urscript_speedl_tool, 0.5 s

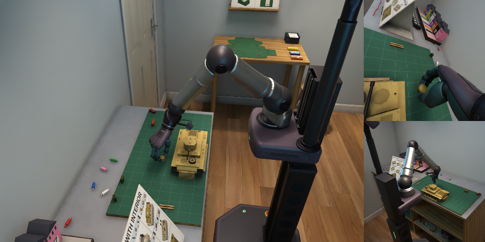R -88 918 1013, -1 100 0, -68 -1 -74, 21, tips 15 29 124, 24 64 125, 6 65 125, -10 42 56, -22 42 51. Base. Camera 1010, 0 58 82, 100 0 0

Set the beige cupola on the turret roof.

speedl(in_tool([0.037, -0.159, -0.107, 0.01, 0.00, 0.56]), a=5)
rq_move(240)
set_thumb([0.000, 0.000, 0.000])
set_index([0.000, 0.000, 0.000])
set_middle([0.000, 0.000, 0.000])
set_ring([0.000, 0.000, 0.000])
set_little([0.000, 0.000, 0.000])
set_base([0.000, 0.000, 0.000])
